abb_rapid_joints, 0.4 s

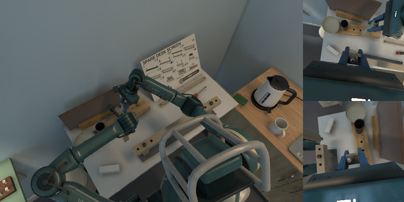R joints 64 7 -43 64 -110 95 127, 561 10 238, -5 50 -87, 99 10 0, 27. L joints 111 33 -93 120 -96 87 -93, 428 81 347, 43 0 -90, -1 -100 0, 27. Torso joints 486. Base. Camera 26 192 1220, 42 -29 -86, -56 -83 0
T_ROB_R: MoveAbsJ [64.2,6.7,-42.8,63.9,-110.3,94.9,126.8], vmax, fine, tool0;
T_ROB_R: g_MoveTo 26.6;
T_ROB_L: MoveAbsJ [111.3,32.7,-93.5,120.3,-95.6,86.7,-92.9], vmax, fine, tool0;
T_ROB_L: g_MoveTo 26.6;
Set_torso [486.2];
Set_base [0.0,0.0,0.0];

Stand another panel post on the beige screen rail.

T_ROB_R: MoveAbsJ [64.3,6.6,-42.8,63.8,-110.3,94.9,126.8], vmax, fine, tool0;
T_ROB_R: g_MoveTo 1.5;
T_ROB_L: MoveAbsJ [111.3,32.8,-93.5,120.3,-95.6,86.7,-93.0], vmax, fine, tool0;
T_ROB_L: g_MoveTo 1.5;
Set_base [-32.6,-62.1,0.0];
